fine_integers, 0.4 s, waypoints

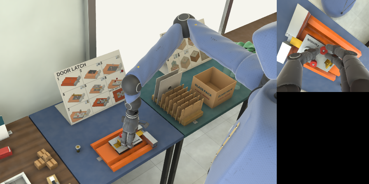R 608 -90 57, 0 -1 -100, -19 98 -1, 14, tips 0 -20 177, 15 17 178, -15 17 178. Base. Camera 73 862 1283, 37 -68 -64, -85 -52 7
60801,-8956,5691,3014,-31226,107,1433,0,-1981,17665,1517,1745,17795,-1517,1659,17763,0,0,0

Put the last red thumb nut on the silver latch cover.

60772,-8948,5716,3011,-31228,104,2161,0,-2290,17698,1517,2034,17816,-1517,1950,17787,-51,18,-1
